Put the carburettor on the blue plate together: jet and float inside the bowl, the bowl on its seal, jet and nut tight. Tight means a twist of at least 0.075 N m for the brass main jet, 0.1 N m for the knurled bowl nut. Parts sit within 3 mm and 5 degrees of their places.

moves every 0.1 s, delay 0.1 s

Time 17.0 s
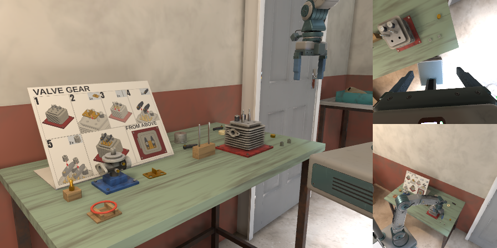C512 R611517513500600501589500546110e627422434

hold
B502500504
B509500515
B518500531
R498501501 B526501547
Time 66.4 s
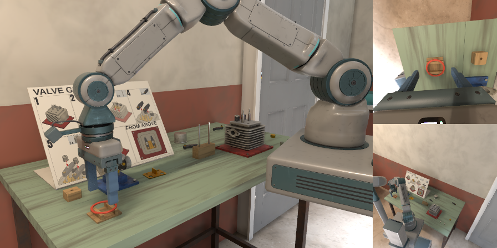C512 R452573396501600500431500573082e516465430

R500501500500500500494
R500509500
R500517501
R500519502
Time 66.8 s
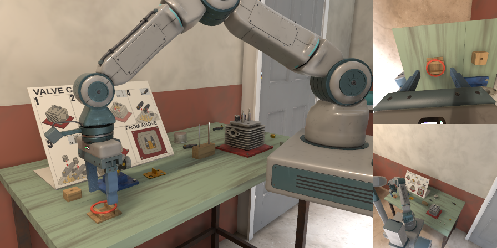C512 R452575396501600500431500573076e515467430

R500515501
R500508500
hold
hold
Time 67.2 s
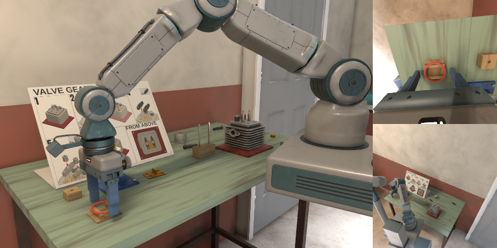C512 R452580396501600500431501573076e514469430

hold
R500499500500500501477
hold
hold
hold
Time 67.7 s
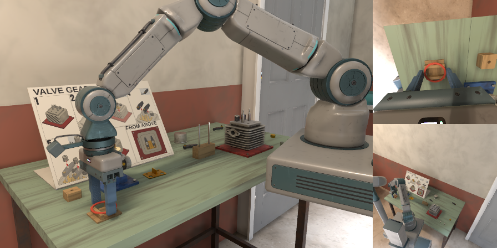C512 R452580396500600500431500573057e514469430

R500495501
R500485501500500500494
R500469503500504500500
R500454505500510499500
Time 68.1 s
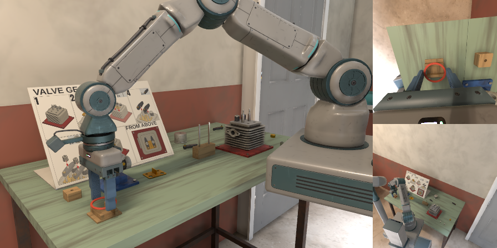C512 R452576396500600500432500573057e515468430

R499446513500515499500
R497444523500518500500
R496450536500519500500
R496460548500519500500
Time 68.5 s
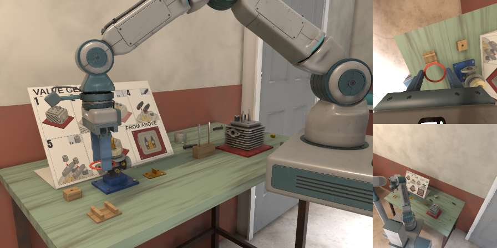C512 R451552405500600500452500588057e524454435

R495473557500519499500
R495485562500519499500
R495500558500516500500
R496518546500511500500
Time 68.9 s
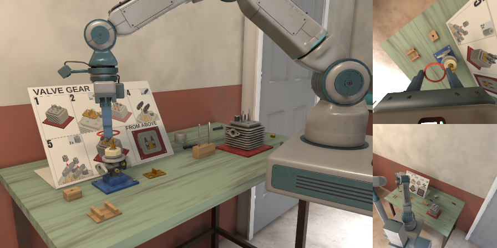C512 R450544427500600500475501597057e528450442

R497527530501506500500
R498526513
R500518502
hold
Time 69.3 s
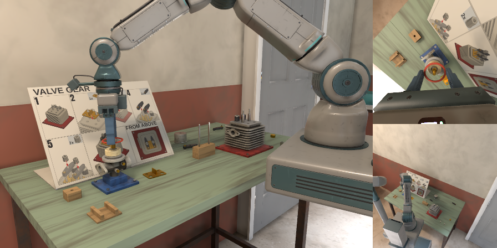C512 R448554437500600500482500598057e525453447

hold
hold
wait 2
R500507500
R500515501
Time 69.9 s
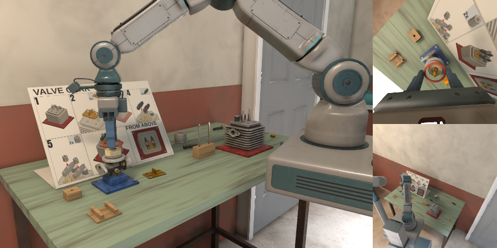C512 R448555437500600500482500598057e525454447

R500518501
R500515500
R501511500
R500509500
